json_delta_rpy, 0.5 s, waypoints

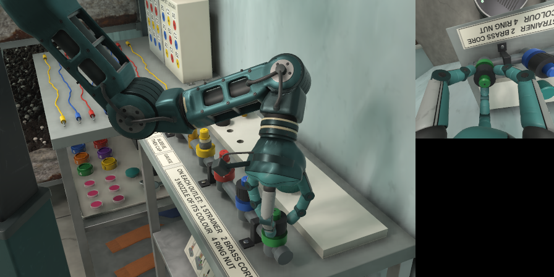R 76 -448 950, 0 0 -100, 100 -4 0, 39, tips 0 -28 152, 24 14 152, -24 14 152. Base. Camera -560 -566 1468, 82 30 -48, 32 -95 -5

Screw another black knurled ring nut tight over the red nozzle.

{"arm": {"position": {"x": 7.9, "y": 4.6, "z": 32.3}, "rotation": {"roll": -0.1, "pitch": 0.0, "yaw": 9.7}, "grip": 0.34, "thumb": {"thumb_x": 0.0, "thumb_y": -5.6, "thumb_z": 1.0}, "index": {"index_x": 5.0, "index_y": 3.0, "index_z": 0.0}, "middle": {"middle_x": -5.0, "middle_y": 3.0, "middle_z": 0.0}}, "base": {"forward": 0.1, "left": 0.0, "turn_left": 0.0}}
